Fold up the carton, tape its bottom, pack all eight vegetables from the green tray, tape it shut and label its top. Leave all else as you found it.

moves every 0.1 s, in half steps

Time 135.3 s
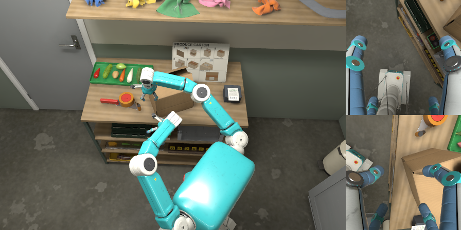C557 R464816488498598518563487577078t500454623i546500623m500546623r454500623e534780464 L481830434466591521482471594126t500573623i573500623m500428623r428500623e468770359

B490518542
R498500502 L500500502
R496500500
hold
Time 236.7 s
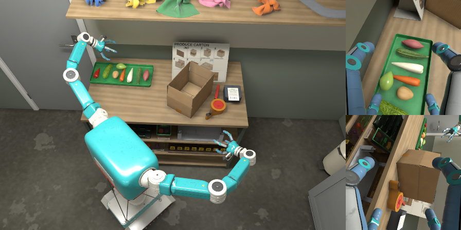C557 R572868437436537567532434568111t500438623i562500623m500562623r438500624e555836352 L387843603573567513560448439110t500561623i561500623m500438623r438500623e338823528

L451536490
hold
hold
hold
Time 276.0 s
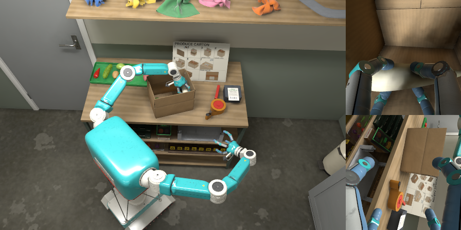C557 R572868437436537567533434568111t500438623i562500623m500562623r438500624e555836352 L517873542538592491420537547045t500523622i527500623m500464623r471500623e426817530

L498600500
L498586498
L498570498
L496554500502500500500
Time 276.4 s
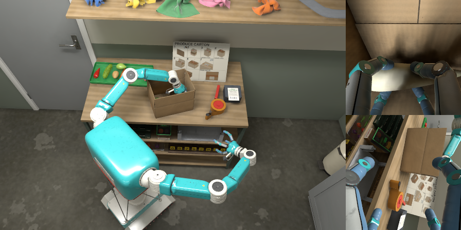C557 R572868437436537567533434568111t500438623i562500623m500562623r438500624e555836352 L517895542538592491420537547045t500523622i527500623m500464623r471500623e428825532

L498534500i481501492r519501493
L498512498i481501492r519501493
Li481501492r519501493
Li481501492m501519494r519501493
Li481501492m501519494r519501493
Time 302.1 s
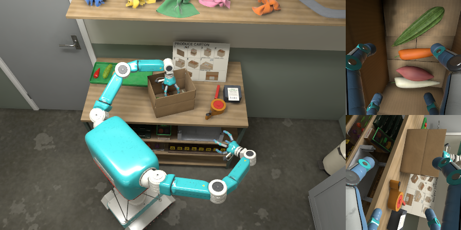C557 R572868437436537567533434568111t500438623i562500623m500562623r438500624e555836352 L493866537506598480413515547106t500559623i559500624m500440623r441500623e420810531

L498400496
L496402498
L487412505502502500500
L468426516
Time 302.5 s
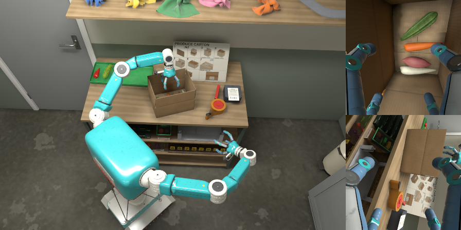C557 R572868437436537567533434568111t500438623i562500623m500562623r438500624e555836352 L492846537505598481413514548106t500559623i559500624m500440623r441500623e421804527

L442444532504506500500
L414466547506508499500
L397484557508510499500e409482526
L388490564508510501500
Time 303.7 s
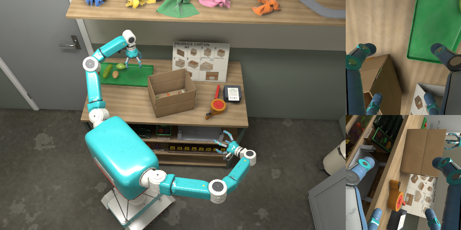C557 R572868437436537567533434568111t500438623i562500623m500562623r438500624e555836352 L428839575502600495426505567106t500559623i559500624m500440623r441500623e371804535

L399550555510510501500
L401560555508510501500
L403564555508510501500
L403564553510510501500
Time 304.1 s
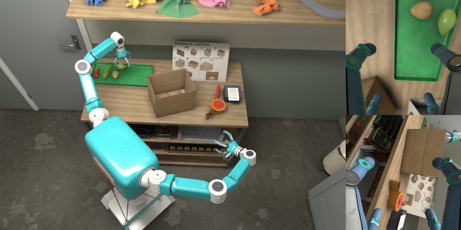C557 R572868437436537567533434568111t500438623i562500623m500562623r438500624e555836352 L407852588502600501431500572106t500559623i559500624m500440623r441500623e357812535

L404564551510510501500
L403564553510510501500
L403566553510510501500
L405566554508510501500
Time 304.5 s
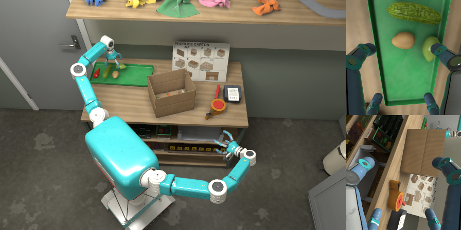C557 R572868437436537567533434568111t500438623i562500623m500562623r438500624e555836352 L386866600502600508437495578106t500559623i559500624m500440623r441500623e348819533

L405564554508510501500
L403564553510510501500
L421550543508508501500
L459524522506506501500
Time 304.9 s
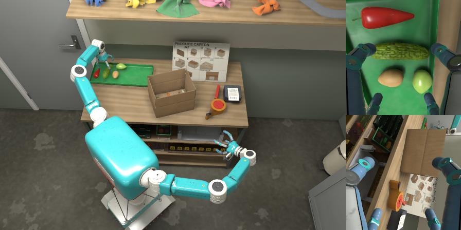C557 R572868437436537567533434568111t500438623i562500623m500562623r438500624e555836352 L367880611502599513443491581106t500559623i559500624m500440623r441500623e347823534

hold
L500496498
hold
L498512498500502500500t500495500i496500500m500505500r505500500
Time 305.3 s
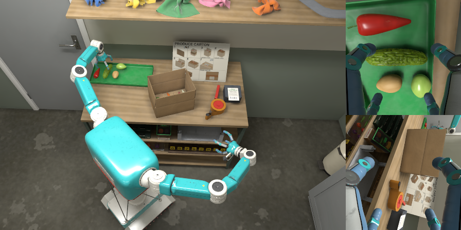C557 R572868437436537567533434568111t500438623i562500623m500562623r438500624e555836352 L366881612502599514444489582106t500559623i559500624m500440623r441500623e347823534

L499544492500508500500
L499566492500510500500m500505500r505500500e500506502
L500570498500508500500t500498500i496500500m500505500r505500500
L504560502500506500500i496500500m500505500r505500500
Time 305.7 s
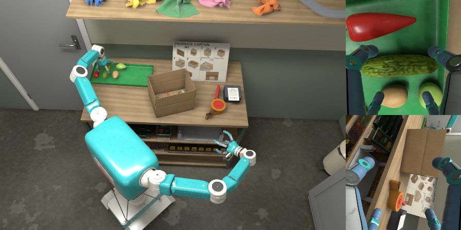C557 R572868437436537567533434568111t500438623i562500623m500562623r438500624e555836352 L366893611503599514449490585096t500555623i555500624m500445623r446500623e347824535

L500554504t500498500i496500500m500505500r505500500
L500538504t500497500i496500500m500505500r505500500
L500516502t500497500i496500500m500505500r505500500
Lt500497500i496500500m500505500r505500500
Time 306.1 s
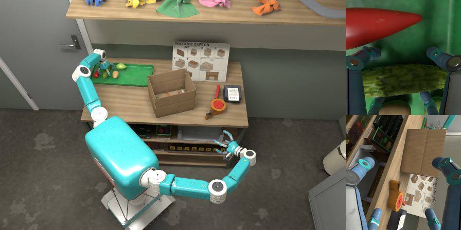C557 R572868437436537567533434568111t500438623i562500623m500562623r438500624e555836352 L366902612503599513450490586087t500552623i551500623m500451623r452500623e350827537

Lt500497500i496500500m500505500r505500500
Lt500496500i496500500m500505500r505500500
Lt500496500i496500500m500505500r505500500
Li495500500m500505500r505500500
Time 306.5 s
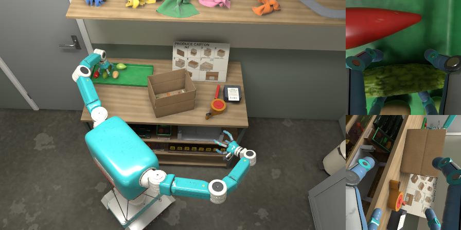C557 R572868437436537567533434568111t500438623i562500623m500562623r438500624e555836352 L366902612503599514450490586078t500548623i546500623m500457623r457500623e350827537

Lt500496500i495500500m500505500r505500500
Lt500496500i495500500m500505500r505500500
Lt500495500i495500500m500505500r505500500
Lt500495500i495500500m500505500r505500500
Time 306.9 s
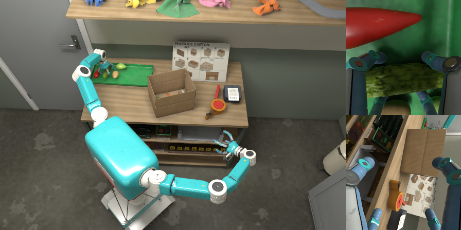C557 R572868437436537567533434568111t500438623i562500623m500562623r438500624e555836352 L366902612503599514450490586068t500543623i541500623m500462623r462500623e350827537

Lt500495500i495500500m500505500r505500500
Lt500495500i495500500m500505500r505500500
Lt500495500i494500500m500505500r505500500
Lt500494500i494500500m500505500r505500500
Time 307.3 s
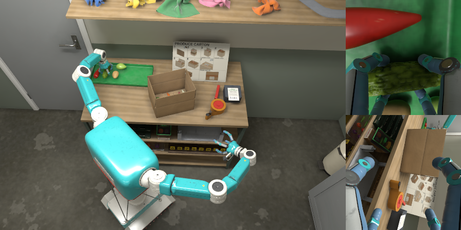C557 R572868437436537567533434568111t500438623i562500623m500562623r438500624e555836352 L366902612503599514450490586057t500537624i535500624m500467623r467500624e350827537

Lt500497499i496500499m500503499r504500499
Lt500492498i489500497m500511497r512500497
Lt500487496i481500493m500518493r519500493
Lt500486496i479500493m500520493r521500492
L500490498
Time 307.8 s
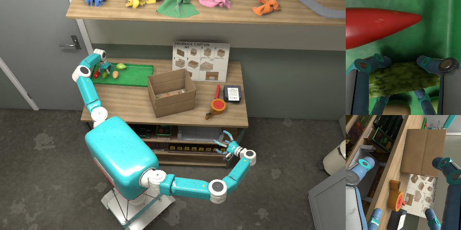C557 R572868437436537567533434568111t500438623i562500623m500562623r438500624e555836352 L366902612503599514450490586052t500535623i533500622m500470622r470500623e350827537

L505458494t500487496i481500494
L515422490498498498500m500517494
L538406482498494498500
L561408479496492498500
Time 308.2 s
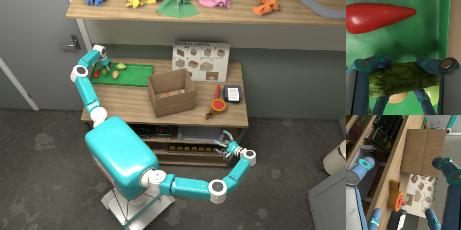C557 R572868437436537567533434568111t500438623i562500623m500562623r438500624e555836352 L371889610504599513448491585051t500535623i533500622m500470622r470500622e347824534

L577410477494490495500
L587410476494490495500
L590410474494490495500
L590412474494490495500
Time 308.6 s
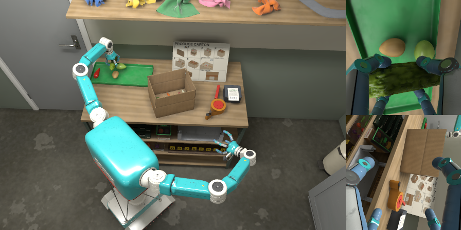C557 R572868437436537567533434568111t500438623i562500623m500562623r438500624e555836352 L389870605506599510441495581051t500535623i533500622m500470622r470500622e352819535

L590412474494490497500
L590410474494490497500
L590412472494490495500e562462507
L590418470494490495500e566460503
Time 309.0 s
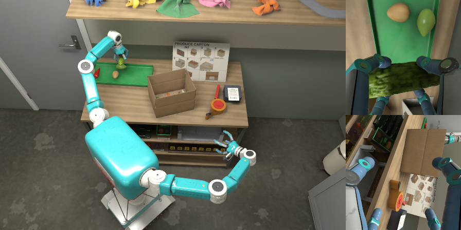C557 R572868437436537567533434568111t500438623i562500623m500562623r438500624e555836352 L408851599507600507435500576051t500535623i533500622m500470622r470500622e363812537

L595432462494490495500
L600452453494490495500
L605472445494490495500
L607484440494488495500
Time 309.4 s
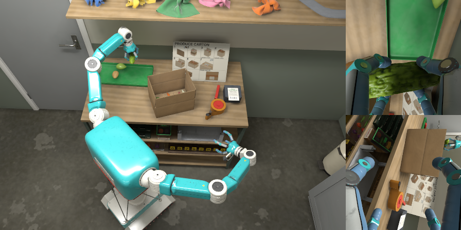C557 R572868437436537567533434568111t500438623i562500623m500562623r438500624e555836352 L427841591510599504430504572051t500535623i533500622m500470622r470500622e376806537

L608492436494488495500
L608496434494490495500
L608496434494490495500e561484491
L608496434494490495500e568482488
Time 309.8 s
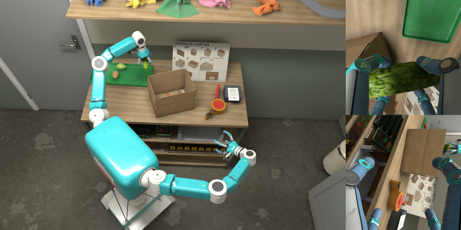C557 R572868437436537567533434568111t500438623i562500623m500562623r438500624e555836352 L454840575513599500424509564051t500535623i533500622m500470622r470500622e388803536

L608494434494490495500
L608494434494490495500
L606496436494490495500
L606496436494490495500
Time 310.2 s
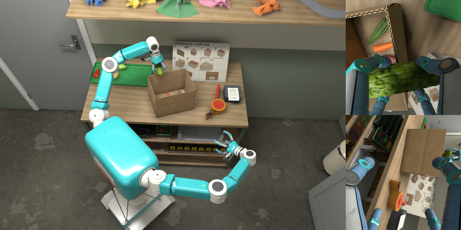C557 R572868437436537567533434568111t500438623i562500623m500562623r438500624e555836352 L477840561515599498420514558051t500535623i533500622m500470622r470500622e405801532

L606496434494490495500
L604498435496490496500
L591514444496490496500
L573536456496492496500
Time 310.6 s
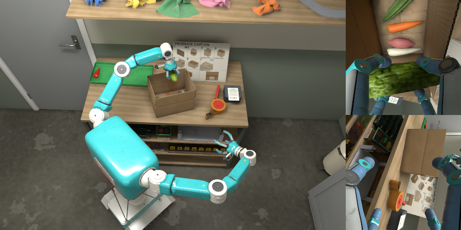C557 R572868437436537567533434568111t500438623i562500623m500562623r438500624e555836352 L500841547518598496416518551051t500535623i533500622m500470622r470500622e423804525

L543570475498496498500
L517600488
L502612498i481501494r518501493
L500614500
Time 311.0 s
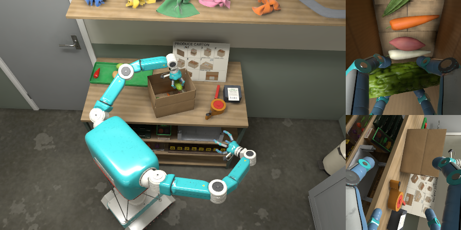C557 R572868437436537567533434568111t500438623i562500623m500562623r438500624e555836352 L506861544519598495415519549051t500535623i533500622m500470622r470500622e426811528

L498612500e498536520
L498606500
L498592498i481501494r518501494
L498578498
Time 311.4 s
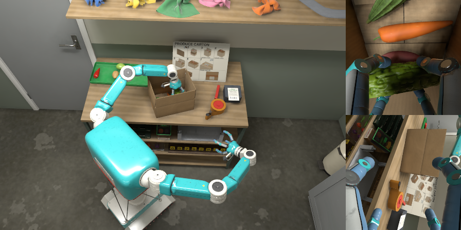C557 R572868437436537567533434568111t500438623i562500623m500562623r438500624e555836352 L506885544519598495415519549051t500535623i533500622m500470622r470500622e426819532

L498562500i481501494r518501494
L498546500i482501494r518501494
L498524498t500487496i481501494m500516495r518501494
Li481501494r518501494
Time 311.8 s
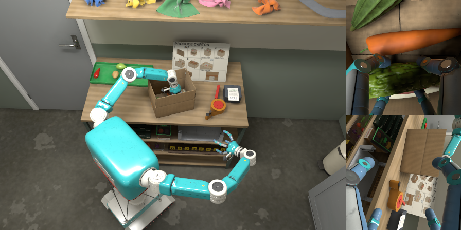C557 R572868437436537567533434568111t500438623i562500623m500562623r438500624e555836352 L505895544519598495415520549051t500535623i533500622m500471622r470500622e427824533

L500500498i481501494r518501494
Li481501494r518501494
L500502498i481502494r518502494
L500514498i481502494r518502494
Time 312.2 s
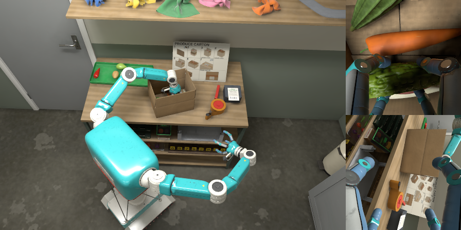C557 R572868437436537567533434568111t500438623i562500623m500562623r438500624e555836352 L505895544520598495415520549051t500535623i533500622m500471622r470500622e426824533

L500524498i481502494r518502494
L500526498500500502500i481502494r517502494
hold
hold
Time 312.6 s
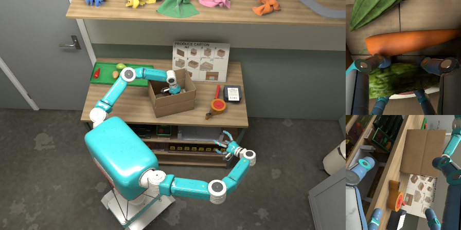C557 R571868437436537567532434568111t500438623i562500623m500562623r438500624e555836352 L505896544522597495415521549050t500535623i533500622m500471621r471500621e426824533

hold
L502522500499500506500t500490497i485500496m500512497r513500496
Lt500497499i495500499m500504499r505500499
L502520500t500501500i501500500m500499500r499500500
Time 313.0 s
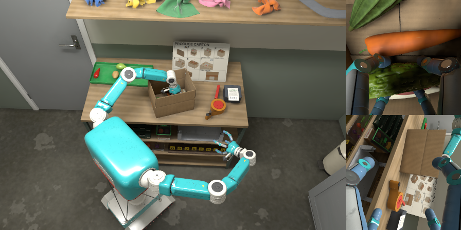C557 R571868437436537567533434568111t500438623i562500623m500562623r438500624e555837352 L506896544522597495415521549051t500536623i533500623m500471620r471500621e426824533

L502516500t500502500i502500500m500498501r498500501
L500506500t500502500i502500500m500496502r496500502
L500494498t500503500i503500500m500495502r495500502
L502470498t500512500i512500500m500481503r481500502
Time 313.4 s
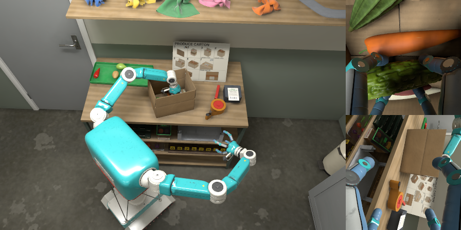C557 R572868437436537567533434568111t500438623i562500623m500562623r438500624e555837352 L505896544520598495415520549056t500539623i537500623m500470620r470500621e426824533

L502442498t500516500i518500500m500473503r473500502
L498418498t500512500i519500499m500480502r480500501
L496408498t500504500i508500499m500491500r491500500
L498404500i501500500m500499500r499500500
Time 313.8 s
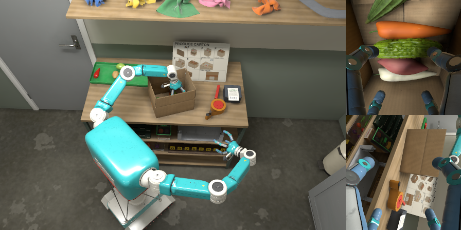C557 R572868437436537567533434568111t500438623i562500623m500562623r438500624e555836352 L506881544520598495415519549093t500553623i555500623m500447623r447500623e425817531

L498404500i497500500m500501500r501500500
L498404498r501500500
L498404498r501500500
L498406498
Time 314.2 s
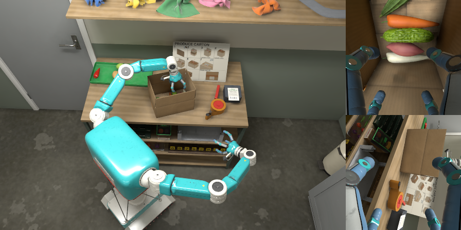C557 R572868437436537567533434568111t500438623i562500623m500562623r438500624e555836352 L506861544519598495415519549091t500552623i553500623m500448623r447500623e425810527

L496408498500502500500
L490414503500504500500
L477422511502510502500
L450446529506522505500
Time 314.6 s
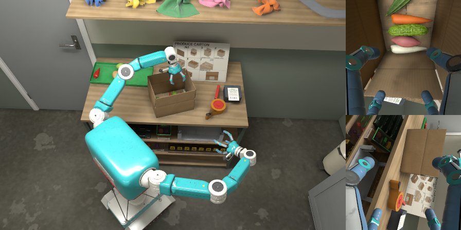C557 R572868437436537567533434568111t500438623i562500623m500562623r438500624e555836352 L504843545519598495417518552091t500552623i553500623m500448623r448500623e427805523

L423468544509532507500
L403484557513540510500
L396490563513544512500
L396492563513544512500
